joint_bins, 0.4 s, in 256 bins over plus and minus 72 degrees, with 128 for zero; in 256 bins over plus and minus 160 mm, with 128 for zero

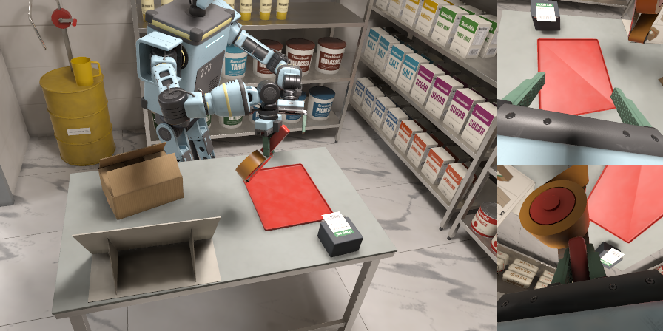R joints 95 56 -75 89 -109 99 37, 533 -414 325, 19 -21 -96, 14 97 -18, 22. L joints 70 14 -67 88 64 -53 -4, 515 -107 236, 28 -71 -65, -93 -37 0, 110. Torso joints 509. Base. Camera 864 -1483 1124, -28 74 -61, 92 40 6

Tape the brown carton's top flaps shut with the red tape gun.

131 128 137 115 134 95 86 0 127 128 128 127 128 128 127 254 129 128 128 128
